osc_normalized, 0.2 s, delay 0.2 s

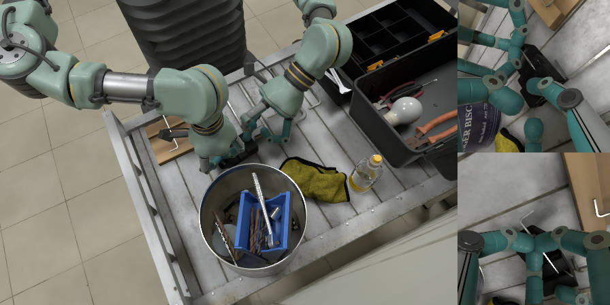R 555 -104 15, 0 0 -100, -58 81 0, 0, tips 0 -8 132, 7 4 132, -6 4 133. L 550 -28 36, 10 -78 -62, -92 16 -35, 10, tips 0 0 146, 16 -10 109, -16 -9 108. Base. Camera 858 -147 643, -43 9 -90, 44 89 -12

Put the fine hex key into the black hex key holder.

[-0.002, 0.013, 0.001, 0.000, 0.000, 0.000, 1.00, 0.000, 0.000, 0.000, 0.000, 0.000, 0.000, 0.000, 0.000, 0.000, 0.000, 0.000, 0.000, 0.000, 0.000, 0.000, 0.69, 0.000, 0.000, 0.000, 0.000, 0.000, 0.000, 0.000, 0.000, 0.000, 0.000, 0.000, 0.000]
